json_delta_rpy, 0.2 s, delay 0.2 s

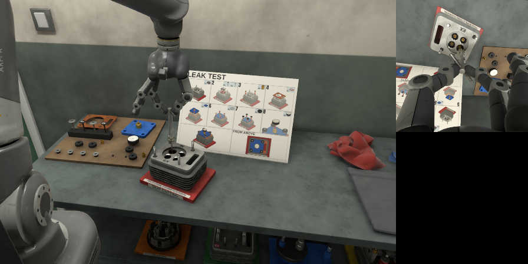R 486 -227 252, 2 4 -100, 12 99 4, 5, tips 0 -16 174, 30 95 177, 0 13 176, -30 99 175. Base. Camera -267 -322 622, 86 1 -52, 1 -100 0

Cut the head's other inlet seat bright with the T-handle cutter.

{"arm": {"position": {"x": -0.1, "y": 0.0, "z": -1.1}, "grip": 0.00}}
